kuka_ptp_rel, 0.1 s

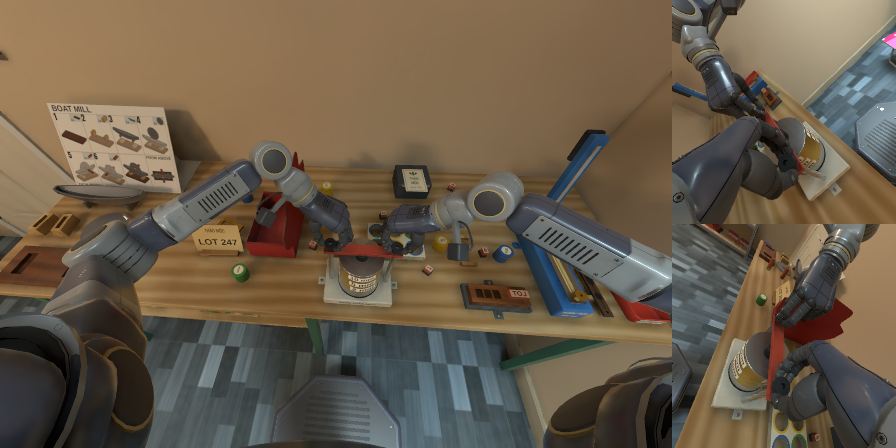R joints 57 76 -93 106 90 -56 -24, 429 -112 212, 0 0 -100, 34 94 0, 19, tips 15 29 124, 24 63 125, 5 64 125, -10 41 57, -22 41 52. L joints 36 65 -77 91 93 -79 -50, 428 43 212, -1 0 -100, 17 98 0, 19, tips 17 -28 124, 24 -62 125, 7 -63 126, -10 -41 57, -21 -41 52. Torso joints 639. Base. Camera 107 5 712, 60 5 -80, 8 -100 0

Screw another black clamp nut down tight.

R: PTP_REL {A1 0.40, A2 -4.61, A3 1.54, A4 3.54, A5 -11.60, A6 -4.41, A7 13.63}
R: GRIP(4.6)
L: PTP_REL {A1 -3.54, A2 1.57, A3 0.23, A4 -4.62, A5 2.80, A6 -4.63, A7 -8.57}
L: GRIP(4.3)
